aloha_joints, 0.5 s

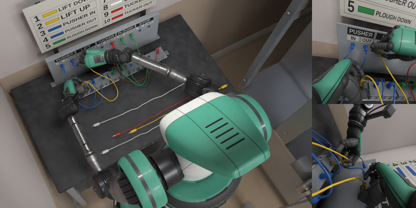R joints 56 2 -52 53 76 -29 -82, 658 128 146, 67 25 -70, 0 94 34, 7, tips 18 31 106, 18 62 108, 7 45 65, -10 42 57, -22 41 52. L joints 17 14 -2 87 46 -50 23, 594 169 79, 21 -72 -67, -97 -25 -4, 7, tips 17 -31 106, 18 -64 108, 6 -44 74, -10 -40 66, -21 -39 59. Torso joints 359. Base. Camera -141 326 1492, 31 -26 -91, -51 -86 7
[0.296, 0.245, -0.038, 1.510, 0.805, -0.870, 0.407, 0.08, 0.017, -0.031, 0.106, 0.018, -0.064, 0.108, 0.006, -0.044, 0.074, -0.010, -0.040, 0.066, -0.021, -0.039, 0.059, 0.971, 0.032, -0.899, 0.927, 1.331, -0.499, -1.423, 0.08, 0.018, 0.031, 0.106, 0.018, 0.062, 0.108, 0.007, 0.045, 0.065, -0.010, 0.042, 0.057, -0.022, 0.041, 0.052, 0.359, 0.000, 0.000, 0.000]

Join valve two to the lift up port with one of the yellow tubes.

[0.299, 0.248, -0.037, 1.522, 0.800, -0.882, 0.419, 0.06, 0.017, -0.031, 0.106, 0.018, -0.062, 0.108, 0.006, -0.044, 0.074, -0.010, -0.040, 0.066, -0.021, -0.039, 0.059, 0.957, 0.049, -0.908, 0.968, 1.304, -0.498, -1.383, 0.06, 0.018, 0.032, 0.107, 0.017, 0.062, 0.107, 0.006, 0.044, 0.074, -0.010, 0.041, 0.066, -0.022, 0.040, 0.058, 0.359, 0.000, 0.000, 0.000]
